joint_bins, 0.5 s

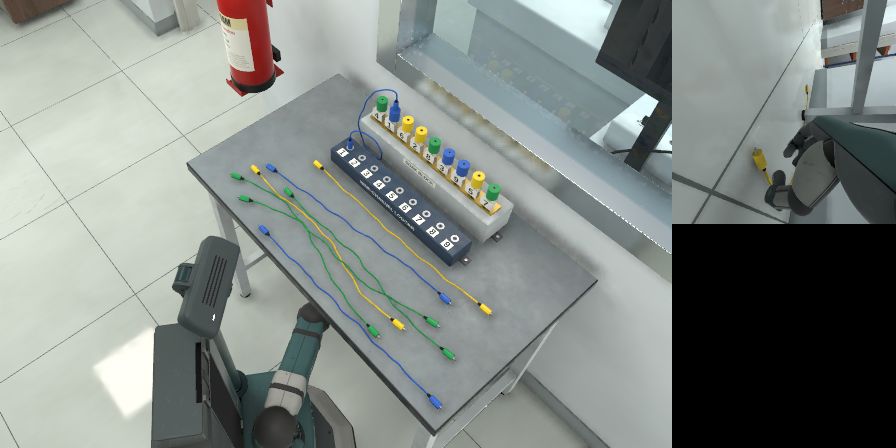R joints -66 89 61 -21 -53, 363 640 38, 59 16 -79, -27 96 -1, 13, tips 17 27 107, 18 67 108, 6 44 74. Torso joints 51. Base. Camera 166 -471 2125, 7 56 -82, 99 -15 -1

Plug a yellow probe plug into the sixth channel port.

128 152 99 133 128 34 128 128 128 128 128 128 128 128 128 128 128 128 128
